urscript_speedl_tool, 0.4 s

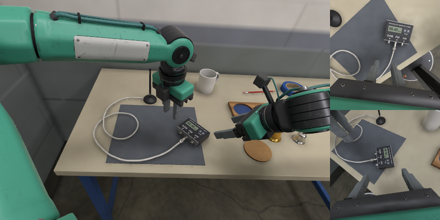R 208 391 358, -44 77 46, 73 1 69, 82. L 42 380 402, 6 100 6, 68 0 -73, 30. Camera 528, 4 68 73, 100 -6 0

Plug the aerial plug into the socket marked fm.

speedl(in_tool([0.001, 0.002, -0.001, 0.00, 0.00, 0.00]), a=5) # right
rq_move(64) # right
speedl(in_tool([0.001, -0.003, -0.001, 0.00, 0.00, 0.00]), a=5) # left
rq_move(185) # left
